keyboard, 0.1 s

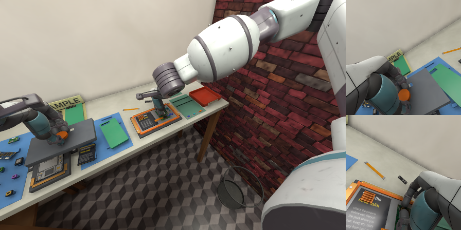R -71 408 445, 0 100 0, -33 0 94, 0, tips 25 42 133, 28 71 136, 9 54 89. L -360 310 225, 1 100 3, 53 2 -85, 28, tips 21 -35 154, 34 -83 155, 9 -83 154. Base. Camera 428, 0 70 71, 100 0 0

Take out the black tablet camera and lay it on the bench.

R> a1 i1 j1 middle 0 0 -1 L> x16
